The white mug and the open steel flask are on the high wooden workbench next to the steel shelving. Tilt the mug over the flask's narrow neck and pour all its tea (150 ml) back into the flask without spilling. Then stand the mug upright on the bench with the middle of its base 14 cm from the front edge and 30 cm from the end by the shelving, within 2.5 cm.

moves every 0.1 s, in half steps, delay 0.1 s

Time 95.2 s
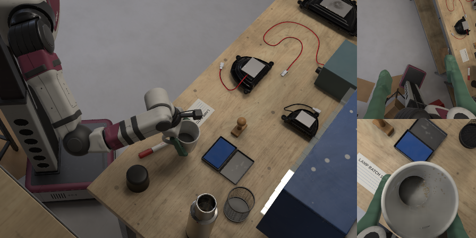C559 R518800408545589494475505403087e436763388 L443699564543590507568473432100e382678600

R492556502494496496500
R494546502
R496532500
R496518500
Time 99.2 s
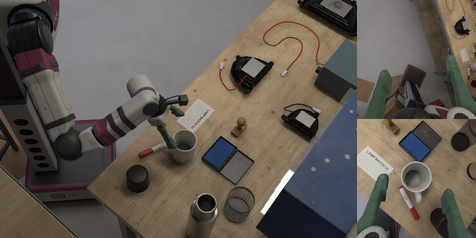C559 R509787410548587490480500402100e433757381 L443699564543590507568473432100e382679600

hold
hold
hold
hold
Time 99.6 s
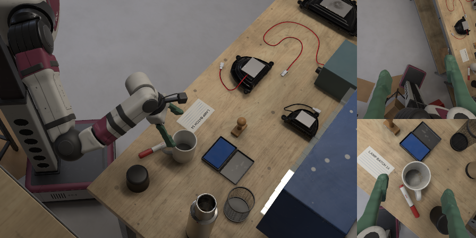C559 R509786410548587490480500402100e433756380 L443699564543590507568473432100e382679600

hold
hold
hold
hold
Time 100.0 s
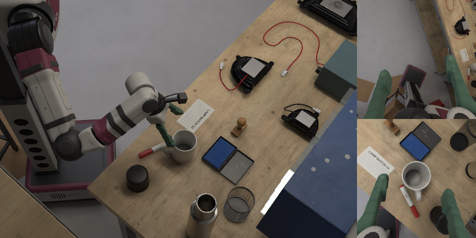C559 R509786410548587491480500402100e433756380 L443699564543590507568473432100e382679600

hold
hold
hold
hold
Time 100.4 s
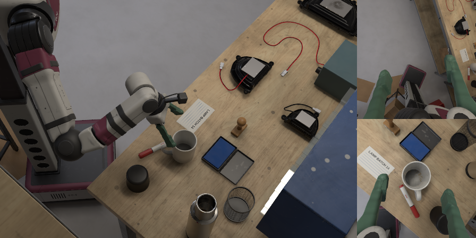C559 R509786410548587491480500402100e433756380 L443699564543590507568473432100e382679600

hold
hold
hold
hold
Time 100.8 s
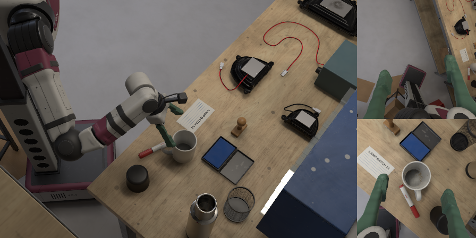C559 R509786410548587491480500402100e433756380 L443699564543590507568473432100e382679600

hold
hold
hold
hold
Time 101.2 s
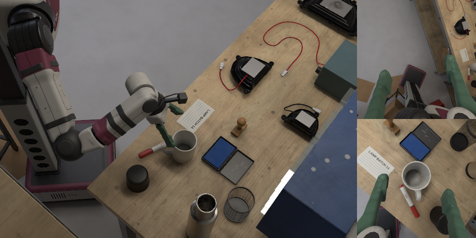C559 R509786410548587491480500402100e433756380 L443699564543590507568473432100e382679600

hold
hold
hold
hold
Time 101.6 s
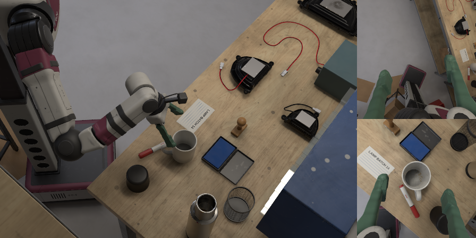C559 R509786410548587491480500402100e433756380 L443699564543590507568473432100e382679600

hold
hold
hold
hold
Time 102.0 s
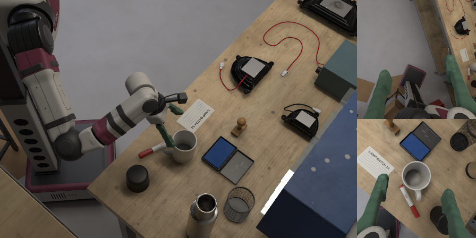C559 R509786410548587491480500402100e433756380 L443699564543590507568473432100e382679600

hold
hold
hold
hold
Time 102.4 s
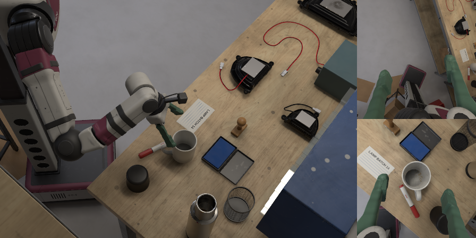C559 R509786410548587491480500402100e433756380 L443699564543590507568473432100e382679600

hold
hold
hold
hold
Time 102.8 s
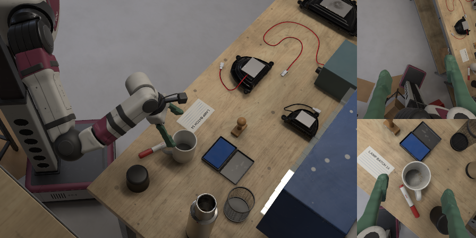C559 R509786410548587491480500402100e433756380 L443699564543590507568473432100e382679600

hold
hold
hold
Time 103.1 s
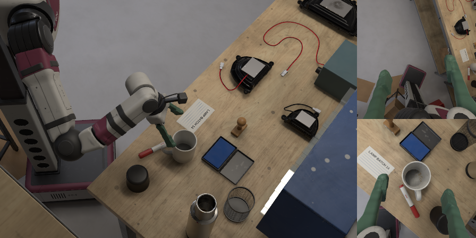C559 R509786410548587491480500402100e433756380 L443699564543590507568473432100e382679600

hold
hold
hold
hold
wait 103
done
